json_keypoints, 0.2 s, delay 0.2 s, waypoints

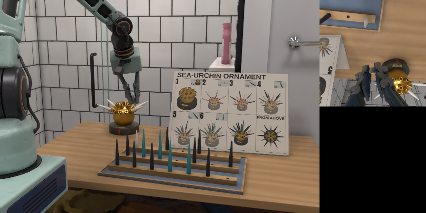R 593 -110 188, 46 -1 -89, -25 96 -14, 11. Base. Camera -542 -450 425, 95 21 -22, 21 -98 0
{"arm": {"points": [538.3, -107.8, 295.2, 596.8, -124.2, 190.6, 589.1, -94.8, 186.2]}, "base": [0.0, 0.0, 0.000]}

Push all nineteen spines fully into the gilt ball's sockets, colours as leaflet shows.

{"arm": {"points": [559.7, -78.9, 288.3, 626.1, -81.7, 188.0, 625.2, -61.7, 188.8]}, "base": [-0.7, 0.2, 0.000]}
